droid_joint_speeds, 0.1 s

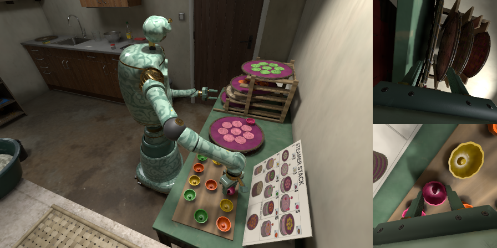R joints 62 71 -82 60 -107 75 -153, 411 -610 33, -2 1 -100, -87 -49 1, 49. L joints 0 5 11 87 123 -35 -11, 527 276 61, 96 -29 1, -1 0 100, 59. Torso joints 326. Base. Camera 193 -1078 837, 4 78 -62, 100 -8 -4

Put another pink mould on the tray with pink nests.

[0.29, 0.09, -0.06, 0.41, -0.40, 0.39, 0.28, 0.65, 0.01, 0.00, 0.00, -0.01, 0.00, 0.00, 0.00, 0.46, 0.000, 0.000, 0.000, 0.00]
